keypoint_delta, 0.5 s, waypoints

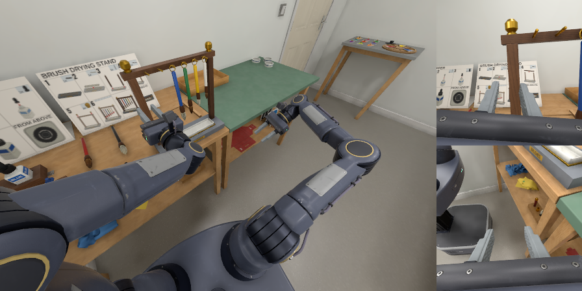R 206 507 507, -74 60 -30, -40 -5 91, 50. L -229 277 392, -68 -17 72, 70 15 70, 33. Base. Camera 1381, 0 75 66, 100 0 0

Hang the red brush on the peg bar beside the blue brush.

R500500500 L305496502515638484509642490 B500500500
